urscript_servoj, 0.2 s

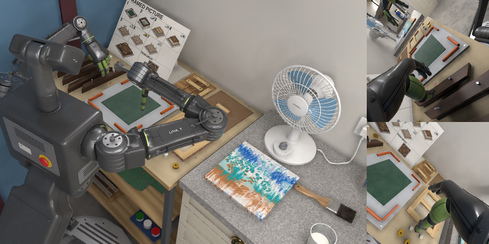R joints 92 39 -76 130 64 -99 85, 414 -101 194, 0 0 -100, 100 0 0, 96, tips 15 -12 123, 21 106 124, 4 106 125, -13 107 122, -28 104 102. L joints 63 39 -42 58 99 -97 -95, 551 272 77, 14 -12 -98, 27 96 -8, 36, tips 15 -21 124, 23 -73 126, 6 -72 125, -10 -40 66, -21 -39 59. Torso joints 380. Base. Camera -531 -720 1191, 64 32 -70, 52 -85 8
servoj([1.6119, 0.6824, -1.3321, 2.2668, 1.1096, -1.7366, 1.4905]) # right
rq_move(0) # right
set_thumb([0.015, -0.012, 0.123]) # right
set_index([0.021, 0.106, 0.124]) # right
set_middle([0.004, 0.106, 0.125]) # right
set_ring([-0.013, 0.107, 0.122]) # right
set_little([-0.028, 0.104, 0.102]) # right
servoj([1.0996, 0.6765, -0.7375, 1.0126, 1.7199, -1.6967, -1.6535]) # left
rq_move(158) # left
set_thumb([0.015, -0.021, 0.124]) # left
set_index([0.023, -0.073, 0.126]) # left
set_middle([0.006, -0.072, 0.125]) # left
set_ring([-0.010, -0.040, 0.066]) # left
set_little([-0.021, -0.039, 0.059]) # left
set_torso([0.380])
set_base([0.000, 0.000, 0.0000])

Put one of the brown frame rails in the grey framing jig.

servoj([1.6227, 0.6801, -1.3208, 2.2622, 1.1269, -1.7444, 1.4856]) # right
servoj([1.1312, 0.6414, -0.7732, 0.9525, 1.6512, -1.6717, -1.6863]) # left
rq_move(157) # left
set_base([0.000, 0.000, -0.0001])
